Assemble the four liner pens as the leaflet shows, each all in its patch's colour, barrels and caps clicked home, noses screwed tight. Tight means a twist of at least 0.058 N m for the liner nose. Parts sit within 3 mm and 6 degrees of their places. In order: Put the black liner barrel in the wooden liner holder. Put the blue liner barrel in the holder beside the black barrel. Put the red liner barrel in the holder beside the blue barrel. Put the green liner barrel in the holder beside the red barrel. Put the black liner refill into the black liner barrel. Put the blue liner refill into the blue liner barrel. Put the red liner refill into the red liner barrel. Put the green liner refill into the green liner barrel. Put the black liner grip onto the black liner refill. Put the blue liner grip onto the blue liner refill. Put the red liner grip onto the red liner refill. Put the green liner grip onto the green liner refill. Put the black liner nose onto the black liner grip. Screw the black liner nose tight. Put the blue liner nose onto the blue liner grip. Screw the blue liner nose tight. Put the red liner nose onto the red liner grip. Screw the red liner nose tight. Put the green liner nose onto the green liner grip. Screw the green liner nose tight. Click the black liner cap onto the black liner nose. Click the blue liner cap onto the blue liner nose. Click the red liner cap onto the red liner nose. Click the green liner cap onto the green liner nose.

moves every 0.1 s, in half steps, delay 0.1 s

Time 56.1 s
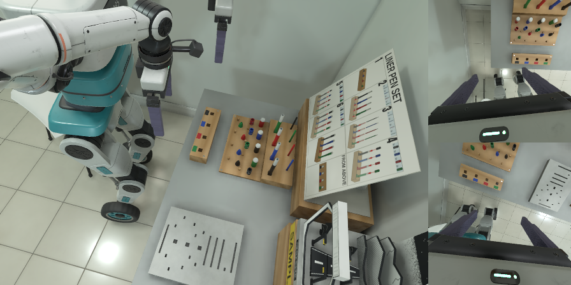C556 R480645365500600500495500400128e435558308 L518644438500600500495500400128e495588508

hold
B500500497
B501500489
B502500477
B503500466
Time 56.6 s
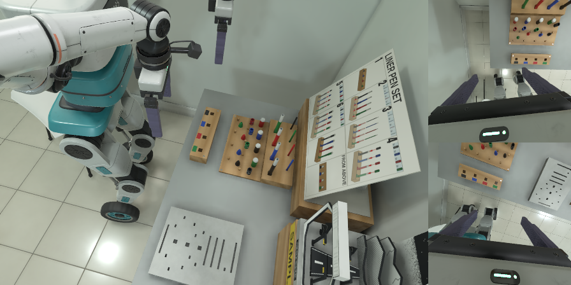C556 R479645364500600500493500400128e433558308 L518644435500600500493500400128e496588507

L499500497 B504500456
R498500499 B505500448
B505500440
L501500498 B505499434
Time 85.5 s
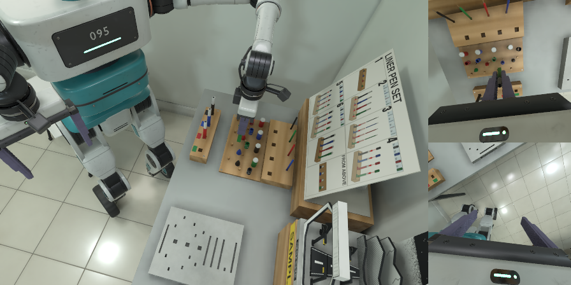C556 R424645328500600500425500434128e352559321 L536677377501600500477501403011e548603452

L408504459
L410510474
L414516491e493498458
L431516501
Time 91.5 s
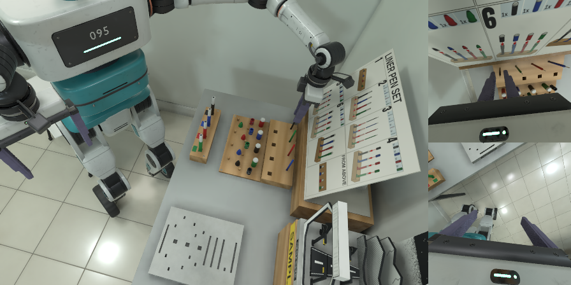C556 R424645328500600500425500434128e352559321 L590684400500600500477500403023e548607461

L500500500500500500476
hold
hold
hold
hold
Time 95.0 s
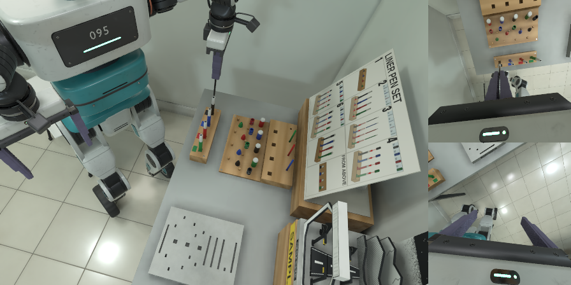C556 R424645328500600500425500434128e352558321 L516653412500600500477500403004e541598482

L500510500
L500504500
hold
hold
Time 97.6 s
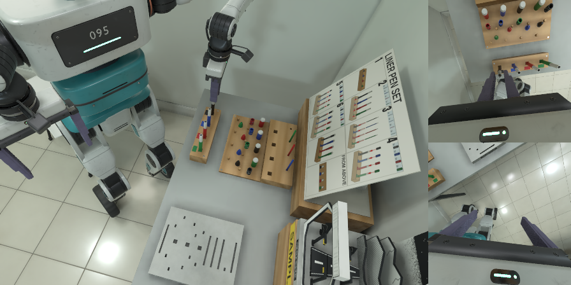C556 R424645328500600500425500434128e352558321 L518676412500600500477500403024e541605483

L575502455e512488465
L573506437
L567510424
L563514422
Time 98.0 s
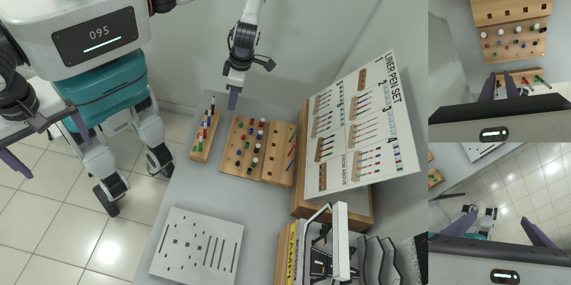C556 R425645328500600500425500434128e352558321 L533676402499600500477500403024e544604476

L563512419
L563512419
L562512421e507496422
L562512421e502496421
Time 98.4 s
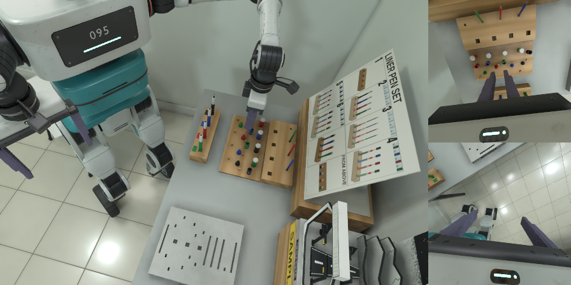C556 R424645328500600500425500434128e352558321 L547679384499600501477500403024e548604459

L563510419
L563512422
L567512427
L572512441
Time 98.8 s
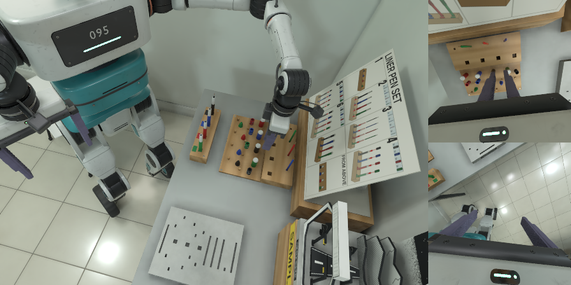C556 R424645328500600500425500434128e352558321 L561681367499600501477500403024e547604440

L575510460
L565508475
L550504484
L528504494
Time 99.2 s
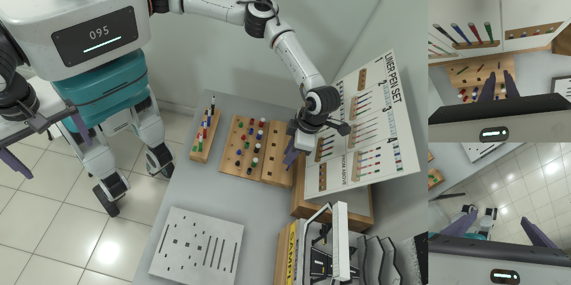C556 R425645328500600500425500434128e352558321 L576683357499600500477500403024e543608423

hold
hold
hold
L501500498500500500476
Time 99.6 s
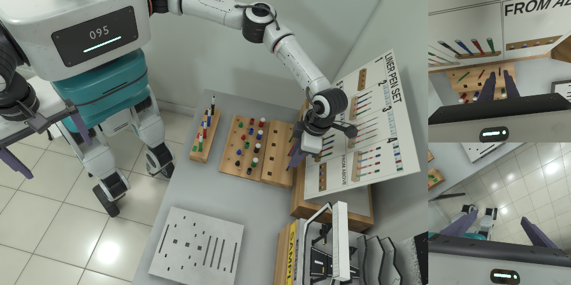C556 R424645328500600500425500434128e352558321 L579684356500600500477500403024e542609421

hold
hold
hold
hold
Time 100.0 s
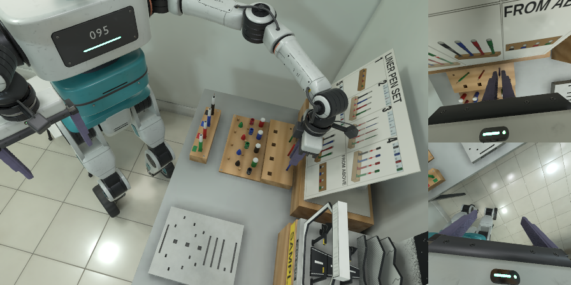C556 R424645328500600500425500434128e352558321 L580684356500600500477500403005e542609420

hold
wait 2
L499476502
L498452503
L487436509
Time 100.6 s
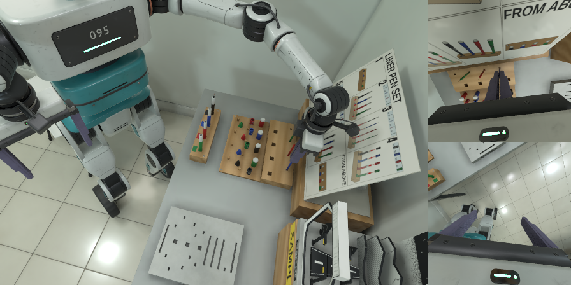C556 R425645328500600500425500434128e352558321 L580680356500600500477500403004e542608421

L472434518500500500500
L447444535
L426460550
L416466558e513474584
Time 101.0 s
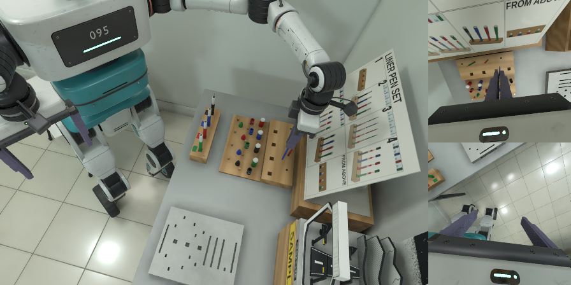C556 R425645328500600500425500434128e352558321 L571667362501600500477500403004e545601431

L412468558e507478575
L412470558e502484568
L414470557
L414468557
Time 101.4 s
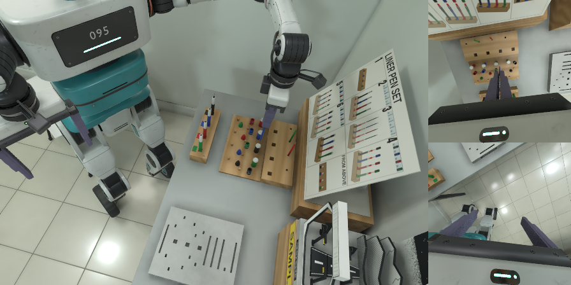C556 R424645328500600500425500434128e352558321 L552660375501600499477499403004e547596449

L414468557
L413468556
L413468556
L413472556e490482534
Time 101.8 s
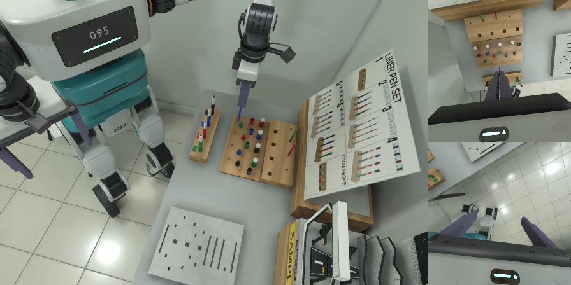C556 R425645328500600500425500434128e352558321 L533653388501600499477499403004e546594461

L416476551e492484528
L427488537
L447502521
L471504508
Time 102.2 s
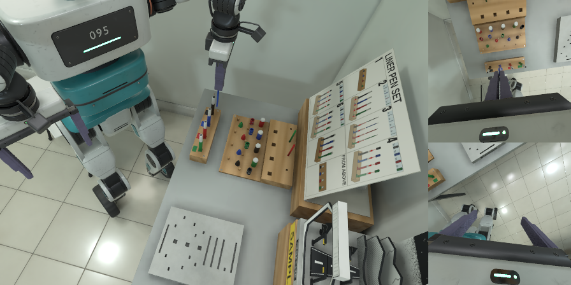C556 R424645328500600500425500434128e352558321 L516649398501600499477500403004e545592467

hold
L498500499
L500500500500500500500
L499502502
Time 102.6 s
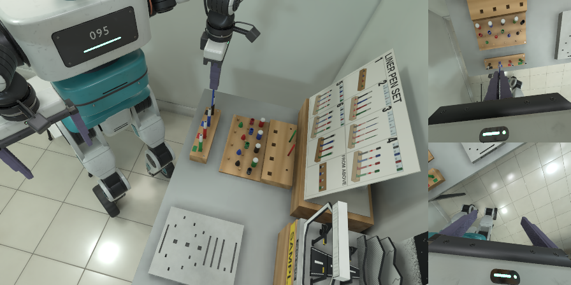C556 R425645328500600500425500434128e352558321 L514649398500600500477500403004e545591466

L494510501
L490518501
L492522502
L497520501
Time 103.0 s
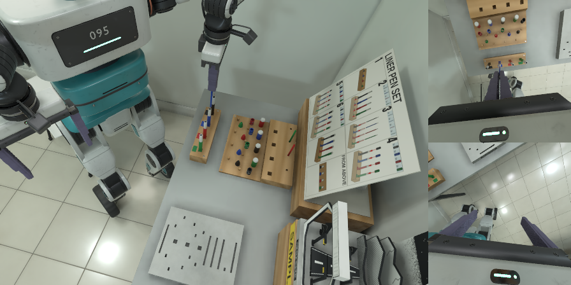C556 R424645328500600500425500434128e352558321 L513652398500600500477500403004e545592466

L500514500
L500510500
L500506500
hold
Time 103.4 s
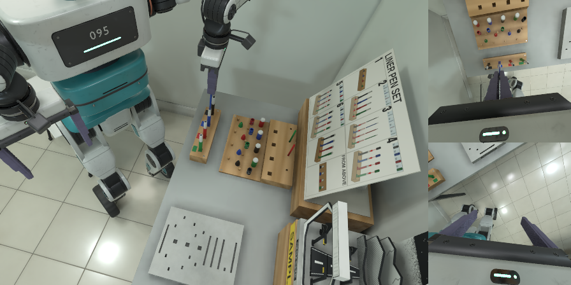C556 R425645328500600500425500434128e352558321 L513655399500600500477500403004e545593466

hold
L500520500
L500540500
L500550500
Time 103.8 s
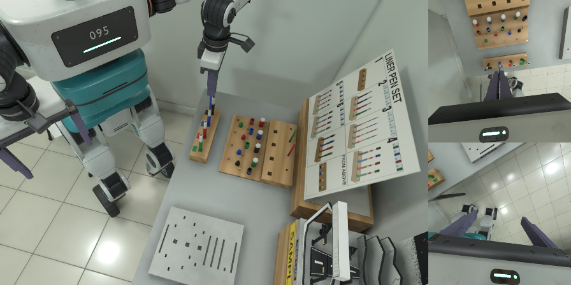C556 R424645328500600500425500434128e352558321 L513658399500600500477500403004e545594466

L500556500e503514499
L500558500
L500554500
L500542500
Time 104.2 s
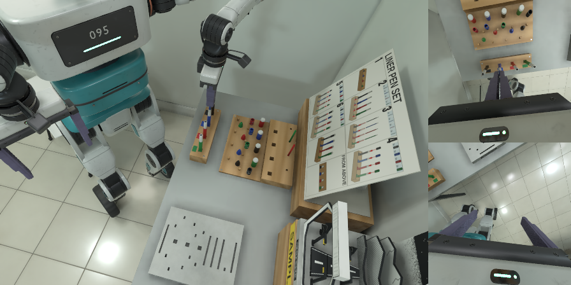C556 R424645328500600500425500434128e352558321 L513671399500600500477500403004e546598466

L500526500
L500512500
hold
hold
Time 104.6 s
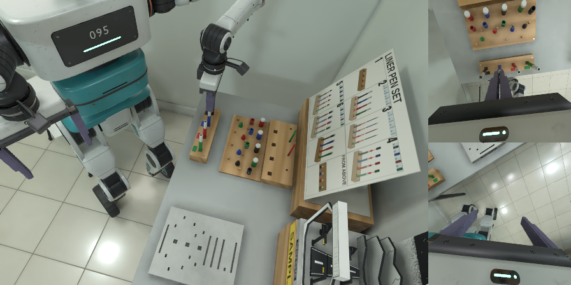C556 R424645328500600500425500434128e352558321 L513676399500600500477500403004e547601465

L500500500500500500520
hold
hold
hold
hold
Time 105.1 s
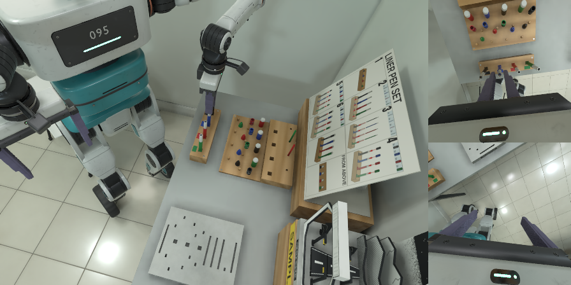C556 R424645328500600500425500434128e352558321 L513676399500600500477500403024e547601465

hold
L522500495
L547498489
L569500480
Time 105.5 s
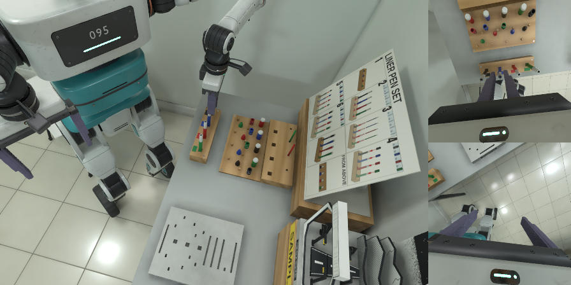C556 R424645328500600500425500434128e352558321 L516676398500600500477500403024e546601466

L585504470
L591508465
L591512460e504500474
L590514457e504496463
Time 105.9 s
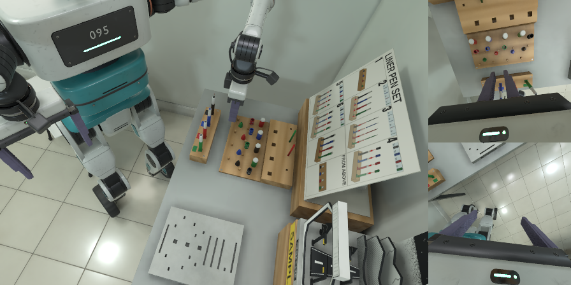C556 R425645328500600500425500434128e352558321 L535677391499600500477500403024e547602465

L591514456
L591514456
L590514457
L589514456
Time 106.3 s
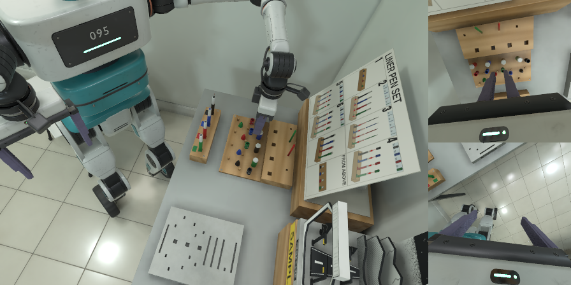C556 R425645328500600500425500434128e352559321 L555680381499600500477500403024e548603457

L588514458
L588512465
L583510474
L567506480
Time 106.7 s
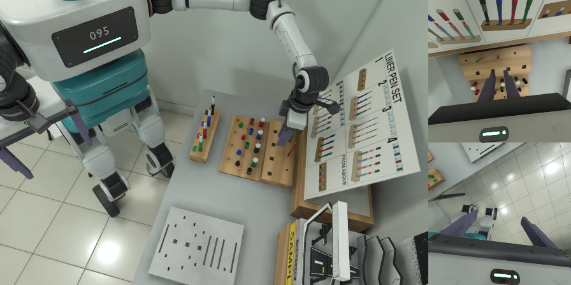C556 R425645328500600500425500434128e352559321 L574683373499600500477500403024e548605444

L549504486
L526502493
hold
hold
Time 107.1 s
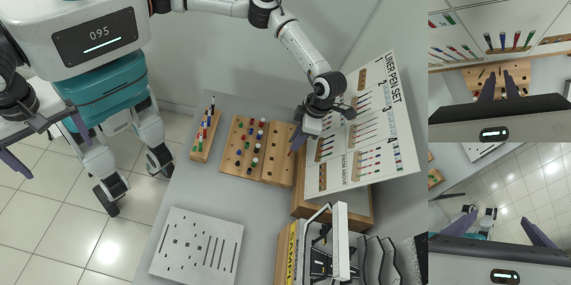C556 R425645328500600500425500434128e352559321 L583684371499600500477500403024e547607436

hold
L501500498500500500476
hold
hold
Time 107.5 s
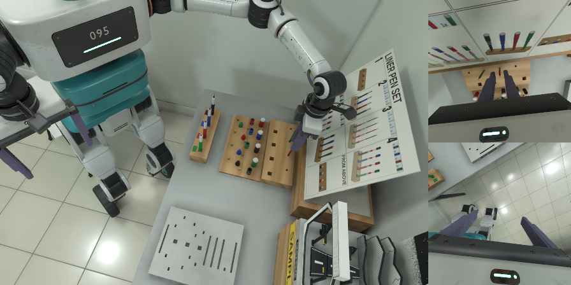C556 R424645328500600500425500434128e352559321 L583684371500600500477500403024e547607436

hold
hold
hold
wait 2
L500478500
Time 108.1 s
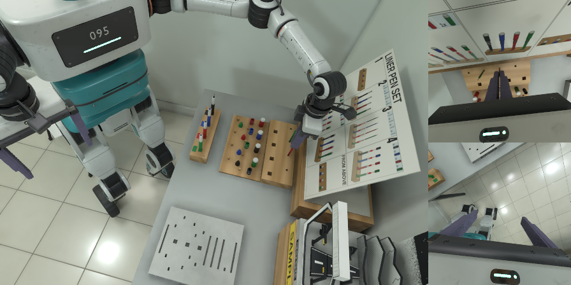C556 R424645328500600500425500434128e352559321 L583684371500600500477500403004e547607436

L499456502
L487440501e499466513
L472434504
L444444510
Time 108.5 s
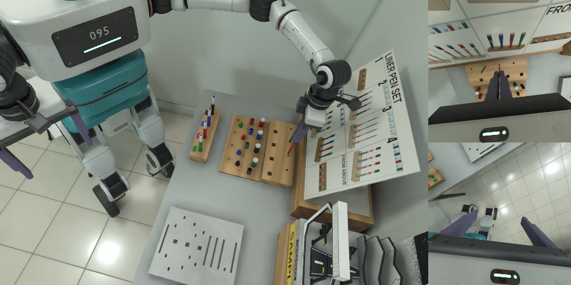C556 R425645328500600500425500434128e352559321 L581673371500600500477500403004e547603438

L417458516
L406464519
L404466518
L402468517
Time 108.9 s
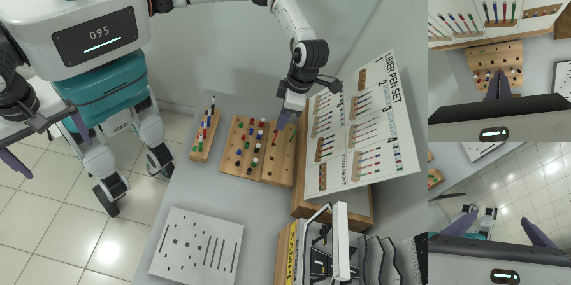C556 R424645328500600500425500434128e352558321 L563664375501600499477500403004e547597447

L402468517
L402468517
L404468518e495478511
L402466517e494474506
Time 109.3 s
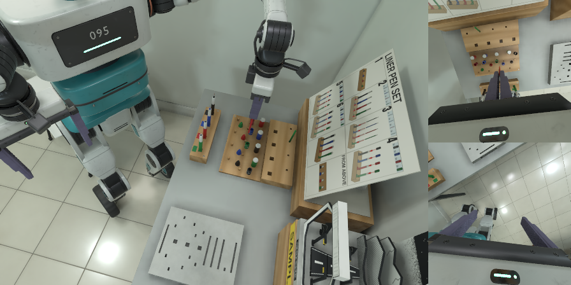C556 R424645328500600500425500434128e352558321 L542656379501600499477500403004e547594453

L402468517e494476499
L402472517
L408476515
L425488514
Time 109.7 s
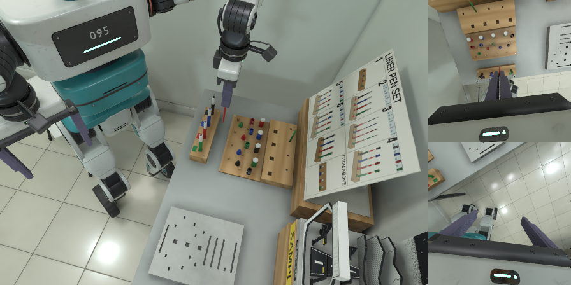C556 R424645328500600500425500434128e352559321 L520650383501600500477500403004e545589454

L446500511
L471504505
hold
hold
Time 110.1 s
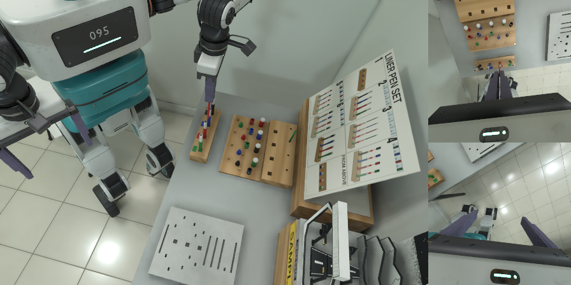C556 R424645328500600500425500434128e352558321 L511649385500600500477500403004e545587452

hold
L494510501
L489520503
L492522502
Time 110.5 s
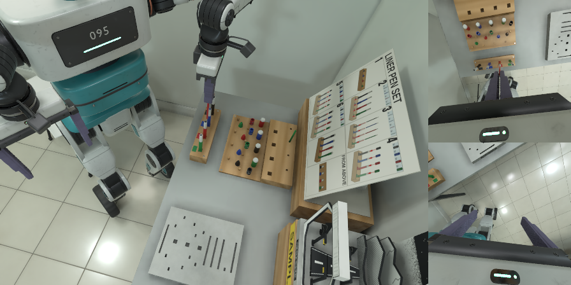C556 R424645328500600500425500434128e352558321 L510651385500600500477500403004e545587451

L497520501
L500516500
L500510500
L500506500
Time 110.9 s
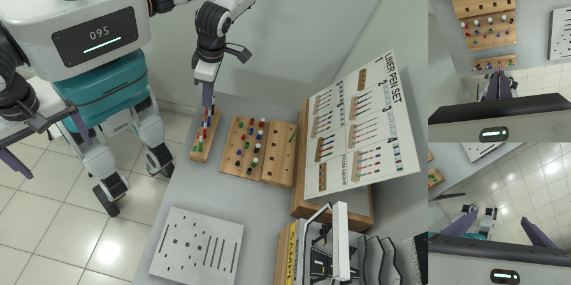C556 R425645328500600500425500434128e352559321 L509655385500600500477500403004e545589451

L500502500
hold
hold
L500518500
L500540500
